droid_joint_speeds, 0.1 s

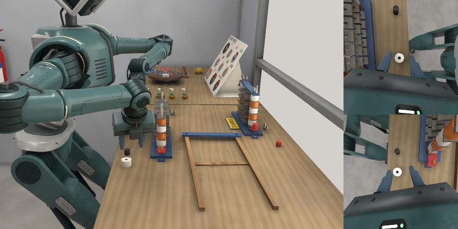R joints 103 98 -110 137 -70 75 -69, 245 -263 72, -12 47 -88, 97 25 0, 46. L joints 88 27 -101 137 -103 54 7, 222 -36 55, -13 -48 -87, -97 26 0, 46. Torso joints 311. Base. Camera 338 -1173 490, 3 94 -34, 100 -2 1

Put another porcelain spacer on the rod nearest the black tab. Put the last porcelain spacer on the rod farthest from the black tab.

[0.00, 0.16, -0.19, 0.12, -0.18, -0.06, -0.05, 0.58, 0.00, 0.01, 0.00, 0.00, 0.01, 0.00, -0.01, 0.58, -0.001, 0.000, 0.000, 0.00]
